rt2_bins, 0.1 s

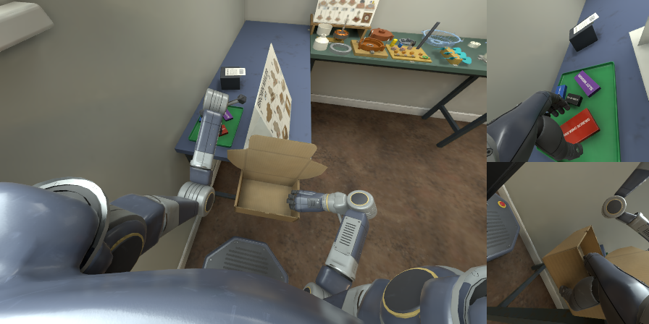R 356 -147 705, 39 23 -89, -28 95 12, 2, tips 19 40 122, 23 58 126, 4 55 127, -13 52 122, -25 54 109. L 596 237 832, 0 0 -100, -80 -60 0, 67, tips 15 -5 125, 21 -88 126, 4 -88 125, -12 -89 121, -27 -90 109. Base. Head 12 57. Camera 101 14 1357, 53 11 -84, 20 -98 0

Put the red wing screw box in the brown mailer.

0 128 128 128 128 128 128 255 128 128 128 128 128 128 128 128 128 128 128 128 127 128 128 128 128 128 128 128 128 76 128 128 128 128 128 128 128 128 128 128 128 128 128 128 128 128 128 128 128 128
